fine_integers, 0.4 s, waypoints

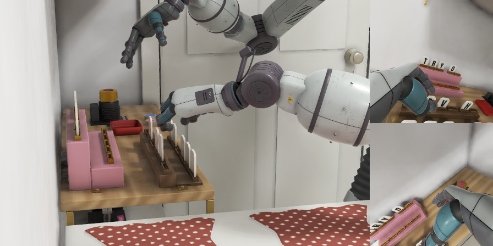R 676 -154 262, 20 73 -65, 70 -57 -43, 119, tips 21 -14 152, 30 130 154, 6 130 155. L 625 194 142, 22 -77 -60, -97 -22 -8, 20, tips 21 -38 153, 30 -78 155, 5 -78 154. Base. Camera 791 1537 482, -13 -96 -25, -99 14 -1
67558,-15394,26169,-22188,-8144,-6275,11900,2129,-1359,15191,2994,12960,15360,575,13026,15451,62490,19387,14235,18765,-15580,10012,1989,2093,-3798,15292,3025,-7827,15473,540,-7827,15420,0,0,0

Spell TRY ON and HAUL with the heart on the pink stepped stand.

67602,-15420,26120,-22204,-8141,-6268,11900,2124,-1353,15192,2996,12954,15362,572,13023,15453,59466,21446,11379,18707,-15565,9967,1995,2098,-3774,15296,3023,-7832,15471,543,-7762,15469,-1,0,0
